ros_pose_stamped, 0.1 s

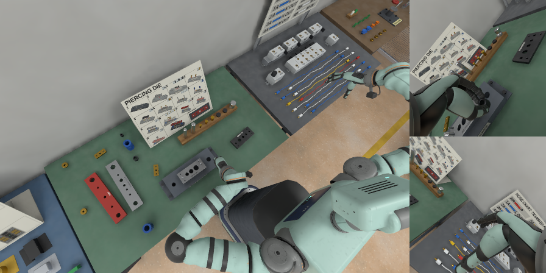R 376 -440 1184, 0 0 -100, 100 0 0, 81, tips 13 -10 103, 20 89 104, 5 90 105. L 424 142 965, 0 0 -100, -99 16 0, 13, tips 13 -26 105, 21 -51 105, 5 -51 105. Base. Camera 355 367 1844, 24 -27 -93, -59 -80 8
right_pose: {position: {x: 0.3760, y: -0.4404, z: 1.1841}, orientation: {x: -0.707, y: -0.707, z: -0.001, w: 0.001}}
right_gripper: {position: 0.0806}
right_thumb: {thumb_x: 0.0126, thumb_y: -0.0103, thumb_z: 0.1033}
right_index: {index_x: 0.0199, index_y: 0.0889, index_z: 0.1043}
right_middle: {middle_x: 0.0053, middle_y: 0.0896, middle_z: 0.1053}
left_pose: {position: {x: 0.4238, y: 0.1424, z: 0.9652}, orientation: {x: -0.648, y: 0.762, z: 0.001, w: 0.001}}
left_gripper: {position: 0.0126}
left_thumb: {thumb_x: 0.0129, thumb_y: -0.0262, thumb_z: 0.1045}
left_index: {index_x: 0.0209, index_y: -0.0515, index_z: 0.1053}
left_middle: {middle_x: 0.0047, middle_y: -0.0512, middle_z: 0.1052}
base: {forward: 0.0000, left: 0.0000, turn_left: 0.000}

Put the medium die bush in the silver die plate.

right_pose: {position: {x: 0.3761, y: -0.4404, z: 1.1841}, orientation: {x: -0.707, y: -0.707, z: 0.000, w: 0.001}}
right_index: {index_x: 0.0200, index_y: 0.0889, index_z: 0.1043}
right_middle: {middle_x: 0.0054, middle_y: 0.0896, middle_z: 0.1053}
left_pose: {position: {x: 0.4505, y: 0.1852, z: 0.9722}, orientation: {x: -0.621, y: 0.784, z: 0.002, w: 0.002}}
left_gripper: {position: 0.0005}
left_thumb: {thumb_x: 0.0144, thumb_y: -0.0370, thumb_z: 0.1009}
left_index: {index_x: 0.0192, index_y: -0.0457, index_z: 0.1033}
left_middle: {middle_x: 0.0046, middle_y: -0.0467, middle_z: 0.1035}
base: {forward: -0.0001, left: -0.0001, turn_left: 0.000}
